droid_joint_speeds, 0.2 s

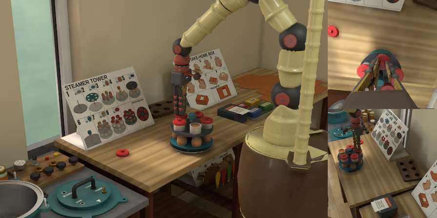R joints 18 -2 33 104 0 45 2, 477 -139 156, 0 0 -100, -34 -94 0, 22. Torso joints 226. Base. Camera 75 1824 928, 22 -91 -36, -97 -24 0

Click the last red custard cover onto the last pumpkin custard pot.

[-0.15, 0.06, -0.07, -0.12, 0.00, 0.15, 0.15, 0.81, 0.000, 0.000, 0.000, 0.00]
